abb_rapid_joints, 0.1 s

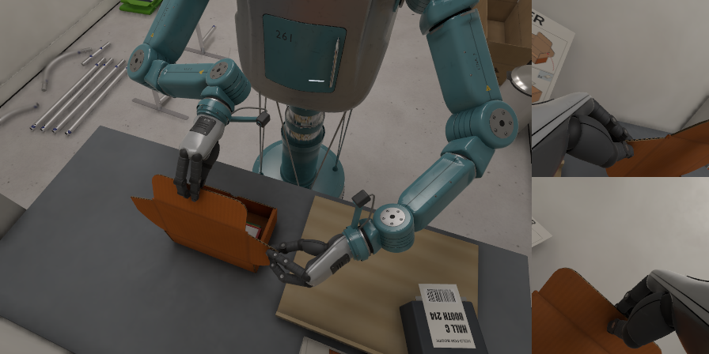R joints 58 23 -63 116 -16 -85 66, 582 -71 1021, 65 -2 -76, 76 -2 65, 0, tips 15 40 123, 21 51 126, 5 52 125. L joints 55 38 -59 77 125 -23 8, 614 96 937, -2 -95 -31, -100 2 0, 0, tips 14 -40 124, 21 -50 126, 4 -53 125. Torso joints 288. Base. Camera 784 156 1499, -49 -20 -85, -34 94 -3
T_ROB_R: MoveAbsJ [57.8,22.9,-63.2,116.3,-16.1,-85.3,66.4], vmax, fine, tool0;
T_ROB_R: g_MoveTo 0.0;
T_ROB_R: Set_thumb [15.4,40.4,122.8];
T_ROB_R: Set_index [21.1,51.0,125.6];
T_ROB_R: Set_middle [4.7,51.8,125.1];
T_ROB_L: MoveAbsJ [55.2,38.3,-58.8,76.8,125.3,-22.8,8.0], vmax, fine, tool0;
T_ROB_L: g_MoveTo 0.0;
T_ROB_L: Set_thumb [14.2,-40.1,124.2];
T_ROB_L: Set_index [21.2,-50.3,125.7];
T_ROB_L: Set_middle [3.6,-53.2,124.7];
Set_torso [287.6];
Set_base [0.0,0.0,0.0];

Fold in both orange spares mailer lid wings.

T_ROB_R: MoveAbsJ [53.4,24.6,-68.3,115.2,-30.8,-80.7,73.5], vmax, fine, tool0;
T_ROB_R: Set_thumb [20.4,74.9,102.7];
T_ROB_R: Set_index [18.1,23.6,110.2];
T_ROB_R: Set_middle [4.9,38.1,117.4];
T_ROB_L: MoveAbsJ [55.4,38.1,-58.7,76.4,125.4,-23.1,8.0], vmax, fine, tool0;
T_ROB_L: Set_thumb [21.3,-80.8,100.0];
T_ROB_L: Set_index [17.4,-22.4,109.0];
T_ROB_L: Set_middle [5.4,-41.6,117.7];
